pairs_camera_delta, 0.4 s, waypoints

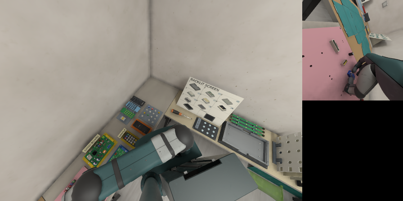R -478 646 620, -34 29 89, -54 72 -44, 9, tips 18 29 107, 18 64 108, 6 44 75. Base. Camera 1684, 0 -54 -84

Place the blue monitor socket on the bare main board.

position x=+0 y=+0 z=+0 rotation rx=+0.0 ry=+0.4 rz=-0.2 grip=-9 thumb thumb_x=+0 thumb_y=+2 thumb_z=+0 index index_x=+1 index_y=-9 index_z=+0 middle middle_x=+0 middle_y=+0 middle_z=+0 | base forward=+0 left=+0 turn_left=+0.0
